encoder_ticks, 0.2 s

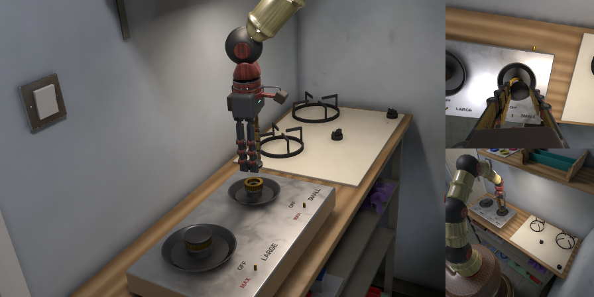R joints -23 26 26 83 -1 45 14, 612 245 170, 1 -1 -100, 17 -98 1, 44. Torso joints 299. Base. Camera 85 1131 699, 51 -74 -43, -84 -53 -10
1786,2349,2344,2988,2037,2555,2203,44,299,0,0,2048

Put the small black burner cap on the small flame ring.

1778,2358,2350,2985,2043,2541,2207,39,299,0,0,2048
